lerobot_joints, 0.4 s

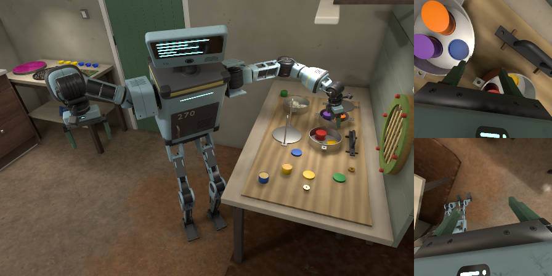R joints 23 122 17 95 124 -102 13, 379 -485 428, 0 0 -100, 0 -100 0, 110. L joints 122 98 -111 78 -99 71 -131, 327 756 92, 7 20 -98, 92 -40 -2, 76. Torso joints 436. Base. Camera 1280 -378 973, -76 28 -58, 39 92 -7
{"right_j1.pos": 23.1, "right_j2.pos": 122.2, "right_j3.pos": 17.2, "right_j4.pos": 94.6, "right_j5.pos": 124.3, "right_j6.pos": -101.8, "right_j7.pos": 13.3, "right_grip.pos": 100, "left_j1.pos": 122.1, "left_j2.pos": 97.7, "left_j3.pos": -110.7, "left_j4.pos": 78.1, "left_j5.pos": -98.7, "left_j6.pos": 70.6, "left_j7.pos": -130.5, "left_grip.pos": 69, "t1.pos": 436.4, "forward.pos": 0.0, "left.pos": 0.0, "turn_left.pos": 0.0}

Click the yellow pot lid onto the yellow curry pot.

{"right_j1.pos": 23.2, "right_j2.pos": 122.2, "right_j3.pos": 17.2, "right_j4.pos": 94.6, "right_j5.pos": 124.3, "right_j6.pos": -101.8, "right_j7.pos": 13.3, "right_grip.pos": 100, "left_j1.pos": 119.1, "left_j2.pos": 92.7, "left_j3.pos": -108.4, "left_j4.pos": 87.6, "left_j5.pos": -97.6, "left_j6.pos": 72.4, "left_j7.pos": -127.7, "left_grip.pos": 69, "t1.pos": 436.4, "forward.pos": 0.1, "left.pos": -0.1, "turn_left.pos": 0.0}
